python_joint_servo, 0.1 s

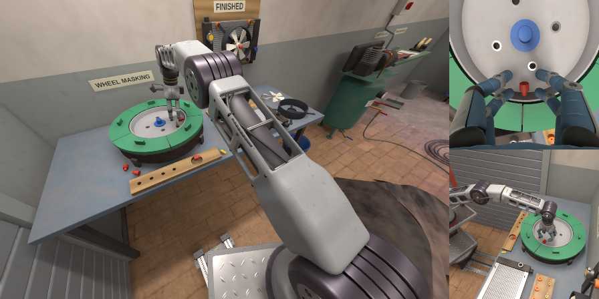R joints -25 63 38 7 77 15, 986 359 132, -3 12 -99, 99 15 -1, 37, tips 18 -26 147, 18 27 147, -18 27 146, -18 -27 147. Torso joints 379. Base. Camera 303 181 551, 69 -8 -72, -11 -99 0
arm.servo_j([-0.438, 1.101, 0.666, 0.127, 1.347, 0.262])
arm.gripper.move(0.037)
arm.move_thumb(0.018, -0.026, 0.147)
arm.move_index(0.018, 0.027, 0.147)
arm.move_middle(-0.018, 0.027, 0.146)
arm.move_ring(-0.018, -0.027, 0.147)
torso.move(0.379)
base.move(0.000, 0.000, 0.000)

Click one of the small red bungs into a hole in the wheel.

arm.servo_j([-0.441, 1.111, 0.689, 0.128, 1.315, 0.251])
arm.gripper.move(0.035)
arm.move_index(0.018, 0.025, 0.147)
arm.move_middle(-0.018, 0.026, 0.146)
arm.move_ring(-0.018, -0.025, 0.147)
